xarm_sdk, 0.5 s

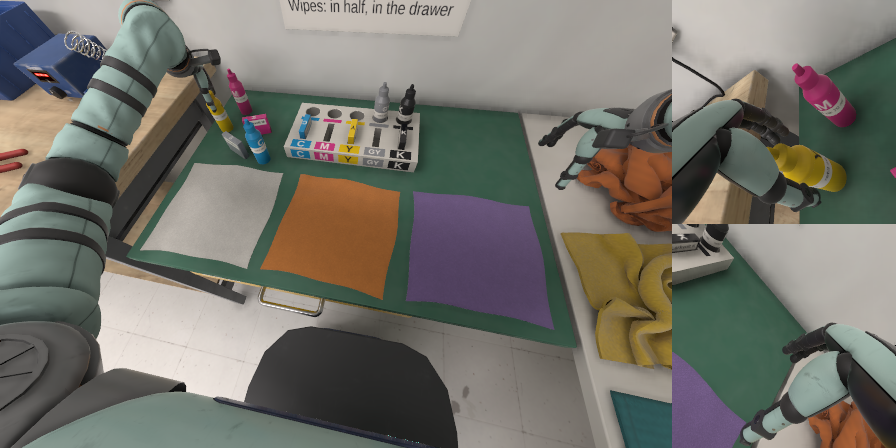R 519 -291 942, 0 0 -100, 100 0 0, 81, tips 13 -8 104, 18 86 105, 3 86 106. L 688 440 891, 0 0 -100, -87 -50 1, 61, tips 13 -2 105, 18 -76 105, 3 -76 105. Base. Head 10 48. Camera 196 14 1241, 45 12 -89, 17 -98 -4
right.set_servo_cartesian([519.4, -290.7, 942.0, -180.0, 0.2, 90.1])
right.set_gripper_position(850)
right.move_thumb(13.2, -7.7, 104.1)
right.move_index(17.8, 86.3, 105.2)
right.move_middle(3.2, 86.1, 105.5)
left.set_servo_cartesian([687.7, 439.8, 891.1, 179.7, 0.0, -60.2])
left.set_gripper_position(645)
left.move_thumb(12.6, -2.3, 104.7)
left.move_index(17.9, -76.2, 105.5)
left.move_middle(3.2, -75.9, 105.1)
base.move(0.0, 0.0, 0.0)
head.move(10.0, 48.1)

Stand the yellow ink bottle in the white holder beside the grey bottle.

right.set_servo_cartesian([519.5, -290.7, 941.8, -180.0, 0.3, 90.1])
right.set_gripper_position(848)
right.move_thumb(13.2, -7.7, 104.5)
right.move_index(17.7, 86.4, 105.5)
right.move_middle(3.3, 86.4, 105.5)
left.set_servo_cartesian([687.6, 439.7, 876.4, 179.6, 0.0, -59.7])
left.move_thumb(12.8, -1.6, 104.6)
left.move_index(17.8, -75.6, 105.3)
left.move_middle(3.2, -75.5, 105.1)
